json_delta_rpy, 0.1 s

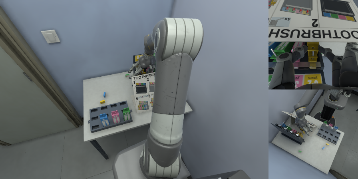R 618 -217 225, 21 1 -98, 14 99 4, 34, tips 0 -31 176, 30 113 167, 0 27 178, -30 108 169. Base. Head -23 49. Camera 12 126 819, 60 -26 -75, -39 -92 0

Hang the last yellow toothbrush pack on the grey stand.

{"arm": {"grip": 0.13}}
